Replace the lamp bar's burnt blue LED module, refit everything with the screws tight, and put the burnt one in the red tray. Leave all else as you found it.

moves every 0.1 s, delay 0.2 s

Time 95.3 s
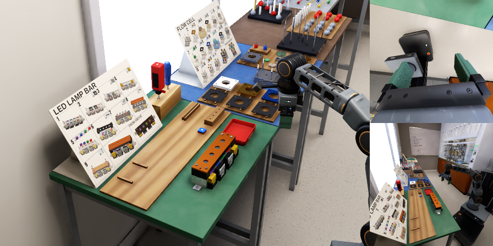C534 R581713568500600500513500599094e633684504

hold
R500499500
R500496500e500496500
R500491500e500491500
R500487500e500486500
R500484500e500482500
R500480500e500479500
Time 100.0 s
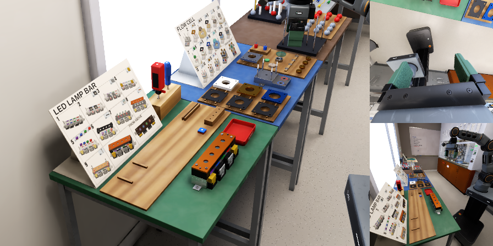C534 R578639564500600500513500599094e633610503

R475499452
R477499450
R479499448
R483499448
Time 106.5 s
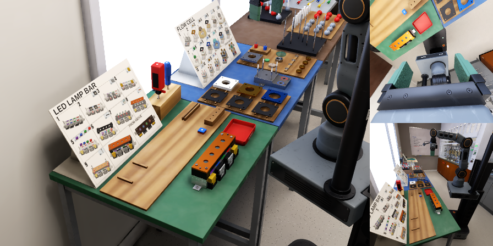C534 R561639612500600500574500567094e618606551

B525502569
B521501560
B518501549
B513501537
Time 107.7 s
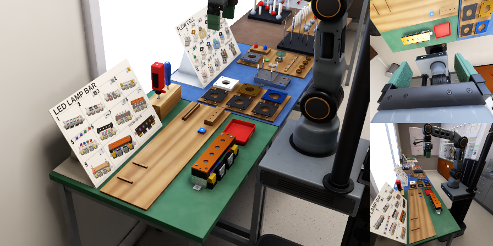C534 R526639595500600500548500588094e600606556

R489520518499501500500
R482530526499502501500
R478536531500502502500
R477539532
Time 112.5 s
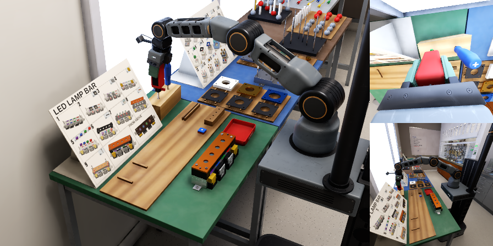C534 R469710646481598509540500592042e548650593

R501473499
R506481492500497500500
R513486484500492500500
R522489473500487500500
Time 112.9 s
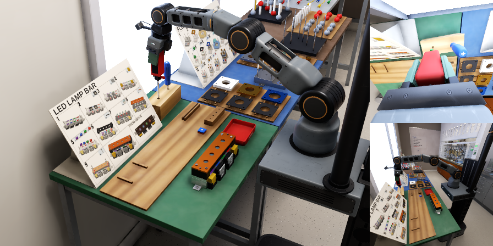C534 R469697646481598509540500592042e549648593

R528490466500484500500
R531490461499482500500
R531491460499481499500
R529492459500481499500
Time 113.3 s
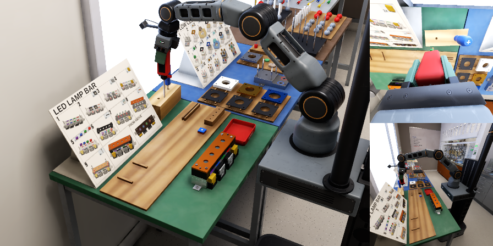C534 R477693636479598506524499597042e558632586

R528493459500481499500
R528494459499481499500
R528495459499481499500
R527496458500481500500
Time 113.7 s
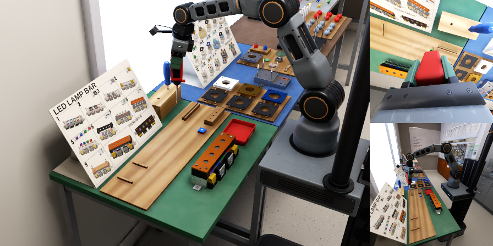C534 R489689619478598500497499600042e570618575

R526497457500481500500
R525498457500480499500
R524499458499480499500
R523500457499481499500
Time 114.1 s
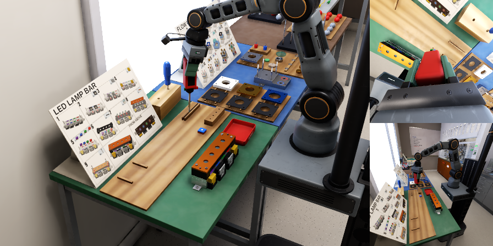C534 R501688602479598494470499595042e583611566

R523501456499481500500
R522502457500481500500
R521503457500481499500
R520504456500481499500
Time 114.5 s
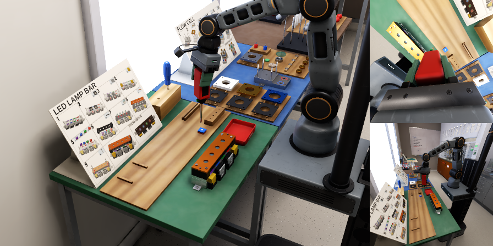C534 R512688584482598488444500583042e594607558

R520504455499481500500
R519505455499481500500
R519507456499480499500
R517508455500480499500
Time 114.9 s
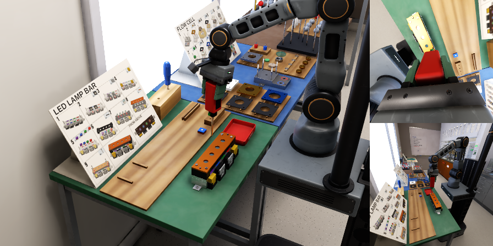C534 R521690565486598484424499565042e604606553

R517508454500481500500
R516509454499481500500
R515510454499481500500
R514512454499481499500
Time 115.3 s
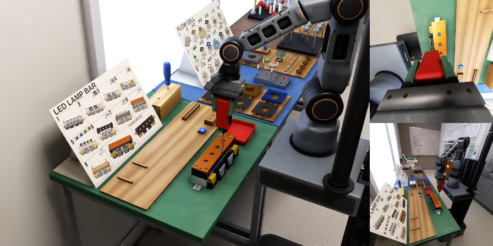C534 R529694546491598481409500541042e610606553

R514512453500481499500
R513513454500481500500
R512515455499481500500
R510517460499481499500
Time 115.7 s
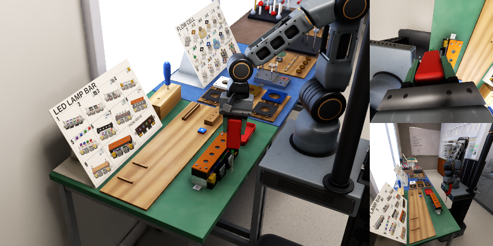C534 R536699527497598479401500514042e609606554

R507518467499481500500
R505520475499481500500
R504522482500481500500
R502524490500481500500
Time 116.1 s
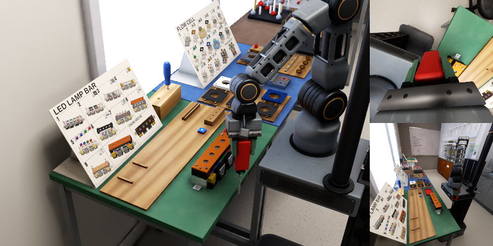C534 R541707510503598479401500486042e601606551

R501525496500481500500
R500525499500481500500
R500524500500481500500
R501525500500481500500
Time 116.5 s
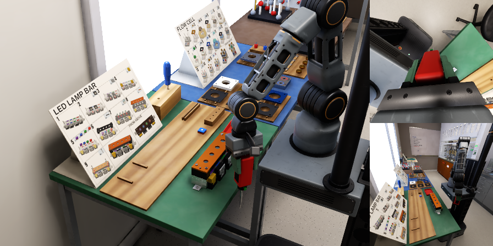C534 R543718505509598480409500459042e591608545

R501526501500481500500
R501525501500481500500
R500525501500481500500
R500525500500482500500
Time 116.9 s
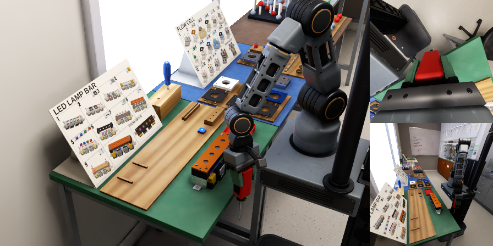C534 R543729505514598484424500436042e581611539

R500524501500482500500
R501519501500485500500
R500513501500489500500
R500506500
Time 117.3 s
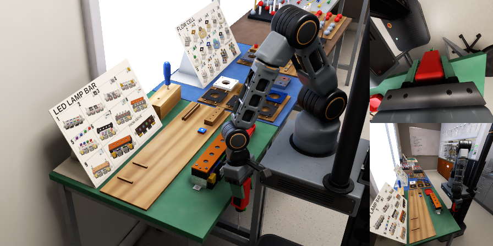C534 R543740505518598488444500417042e571617533

R500502500500498500500
hold
hold
R493499504500500501500
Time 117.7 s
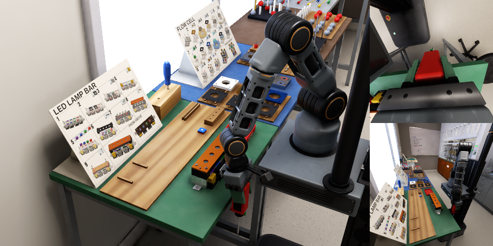C534 R543744505519598490453500412042e568619531

R487499508
R485499509501500501500
R488499507
R493499504
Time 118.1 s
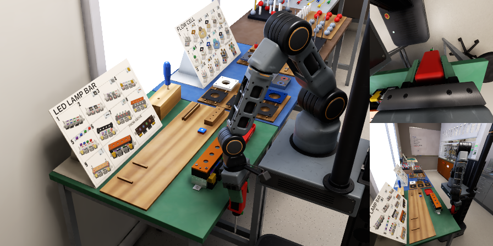C534 R540744507518598490453500412042e567620532

hold
hold
R508497495
R517494491500502501500
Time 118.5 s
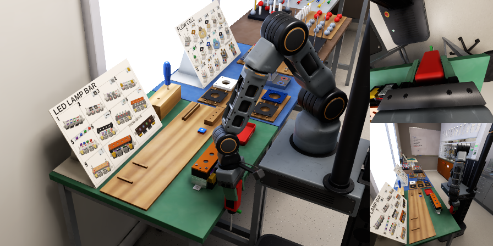C534 R538744508519598490453500412042e565620532

R517490491500506501500
R509487495500510500500
R502485498500514500500
R500482499500517500500
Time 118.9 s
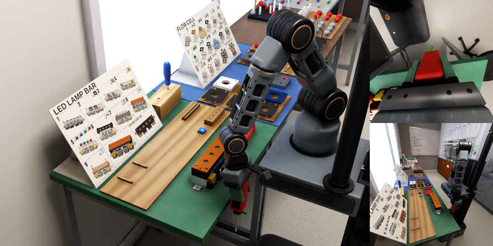C534 R543742506517598490450500414042e569618532

R500481500500519500500
R500481500500519500500
R499481500500519500500
R499480500500519500500
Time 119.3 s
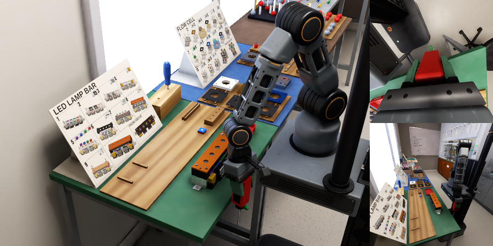C534 R543735505514598486431500428042e576614535

R499480500500519500500
R500481500500519500500
R499481500500519500500
R499481500500518500500
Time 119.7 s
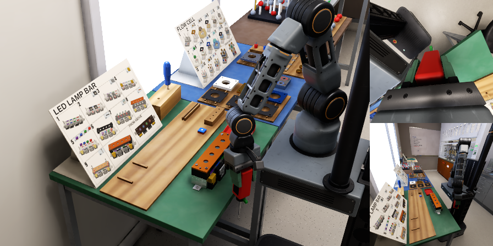C534 R543727505510598483413500450042e583610540

R499481500500518500500
R500481500500519500500
R500481500500519500500
R499481500499519500500
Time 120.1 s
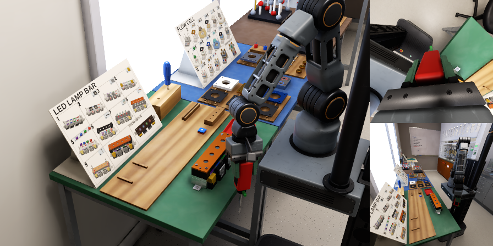C534 R542719505505598481403500476042e591608544

R499481500499519500500
R499481500500519500500
R499481500500519500500
R499481500500518500500
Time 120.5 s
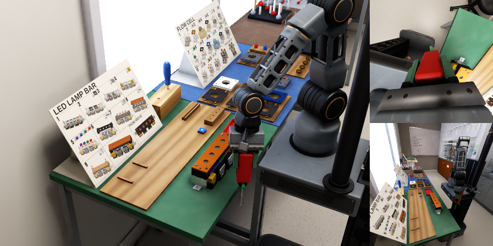C534 R542711505499598479400500504042e598606548

R499481501500519500500
R500481501500519500500
R499480501500519500500
R499481502500519500500
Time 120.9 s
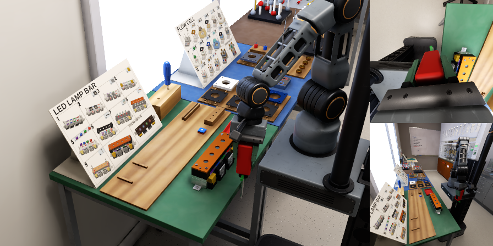C534 R542703505494598481405500531042e605606552

R498483507500519500500
R498484514500519500500
R497487523500518500500
R496490530500519500500
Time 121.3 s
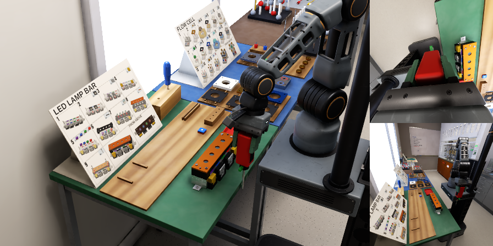C534 R541696506489598483418500557042e610606556

R496492536500519500500
R495493540501519500500
R495495543501519500500
R495496543500519500500
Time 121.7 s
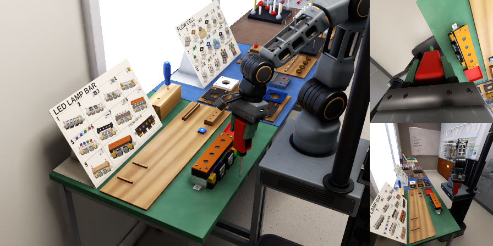C534 R539691518485598487436500577042e618607558

R495496544500519501500
R495497543501519500500
R495498543501519500500
R494498543501519500500
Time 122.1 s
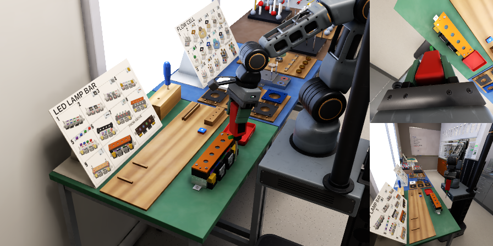C534 R537689537481598491460501592042e624608556

R495499544501519500500
R495500544500519500500
R494500543500519500500
R494500544501519500500
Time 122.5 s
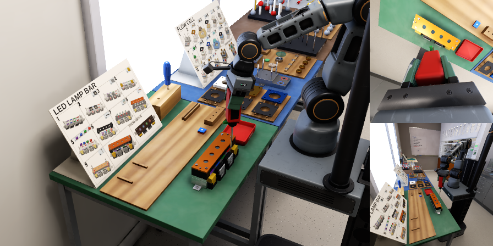C534 R534689555480598497487500599042e624608552

R495501543501518500500
R495503540501517500500
R496507530501513500500
R498510518500508500500
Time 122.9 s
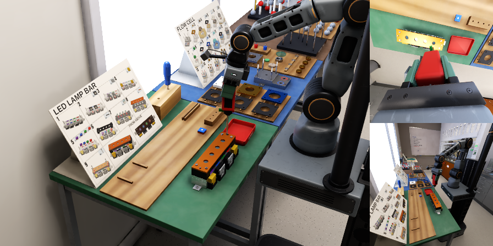C534 R532689573480598503515500599042e617607549

R499508508
hold
hold
hold
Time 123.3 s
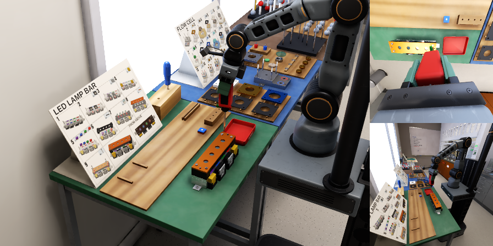C534 R530693582481598505528500596042e611606550

R498504500
R496508501
R497509501
R499507500
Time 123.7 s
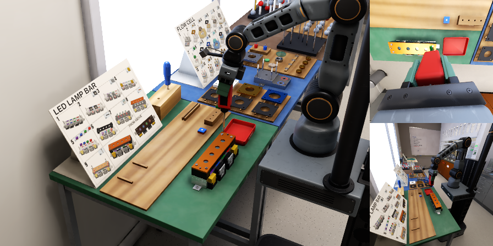C534 R530695582480598506528500596042e611606551

R501506499
R501508500
R500509500
hold
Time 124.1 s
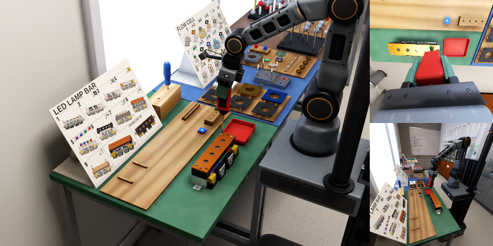C534 R529696582480598506528500596042e608606552

hold
hold
hold
hold
